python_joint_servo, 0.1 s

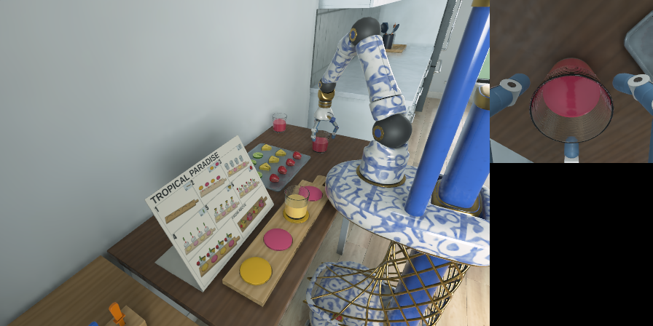R joints 40 32 -5 110 5 38 -62, 378 -303 85, 0 0 -100, 97 25 0, 97, tips 0 -57 146, 49 28 147, -49 29 147. Torso joints 592. Base. Camera 2 929 691, 48 -71 -52, -84 -54 -4
arm.servo_j([0.692, 0.561, -0.088, 1.913, 0.080, 0.668, -1.086])
arm.gripper.move(0.097)
arm.move_thumb(0.000, -0.057, 0.146)
arm.move_index(0.049, 0.028, 0.147)
arm.move_middle(-0.049, 0.029, 0.147)
torso.move(0.592)
base.move(0.000, 0.000, 0.000)

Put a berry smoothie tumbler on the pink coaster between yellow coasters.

arm.servo_j([0.693, 0.569, -0.087, 1.917, 0.081, 0.654, -1.087])
arm.gripper.move(0.098)
arm.move_thumb(0.000, -0.056, 0.146)
arm.move_index(0.049, 0.029, 0.147)
